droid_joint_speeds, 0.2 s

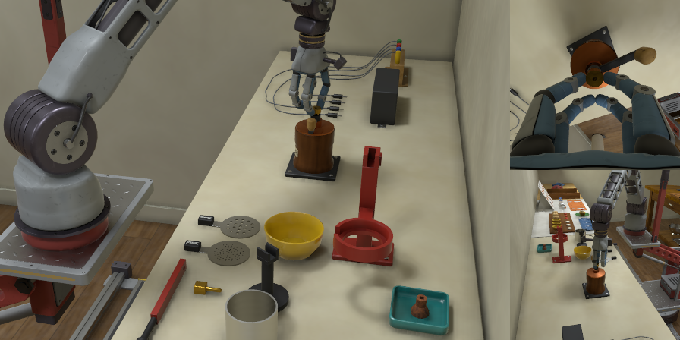R joints -53 42 81 0 58 166, 658 523 984, -1 0 -100, -39 -92 0, 23, tips 19 -19 146, 18 20 147, -18 7 143, -18 -7 143. Torso joints 435. Camera 855 -997 1619, -19 86 -47, 98 21 0

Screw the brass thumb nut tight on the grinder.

[0.01, -0.04, 0.07, -0.01, -0.03, -1.13, 0.78, 0.000, -0.027, -0.002, 0.000, 0.021, -0.003, 0.000, 0.034, 0.001, 0.000, -0.035, 0.001, 0.000]
